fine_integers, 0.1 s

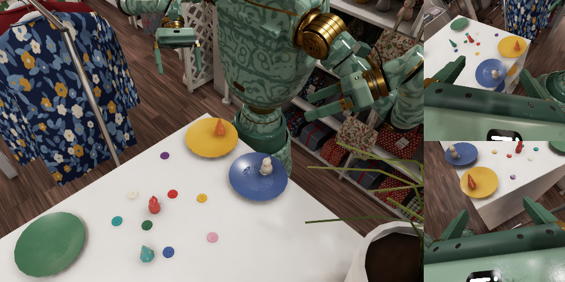R 401 -12 143, 39 67 -63, 91 -36 18, 110. L 327 399 226, 61 -60 -52, -80 -48 -37, 110. Camera 845 664 729, -42 -51 -75, -76 65 -2
40073,-1242,14272,-20647,-15329,-11230,11000,32658,39850,22616,21303,-15055,14417,11000

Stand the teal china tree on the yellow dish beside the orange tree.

39972,-1236,13130,-20642,-15334,-11244,11000,32560,39858,21372,21287,-15052,14422,11000
